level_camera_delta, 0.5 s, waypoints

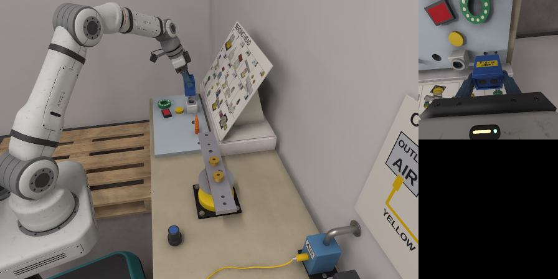R -93 573 1100, 34 94 6, -17 0 99, 57. Camera 673, -1 63 78, 100 2 0

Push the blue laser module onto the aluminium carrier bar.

R529420351500500500490
